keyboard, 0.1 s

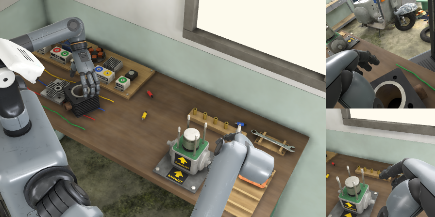R 182 939 743, -48 83 30, 53 0 84, 70, tips 17 -13 122, 29 104 124, 6 44 74, -13 40 66. L -297 1111 1200, -16 98 -13, -57 1 82, 96, tips 17 23 117, 30 -116 117, 6 -118 118, -19 -117 115. Base. Camera 1219, 1 72 70, 100 -2 0

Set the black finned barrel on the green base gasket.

L> a1 f2
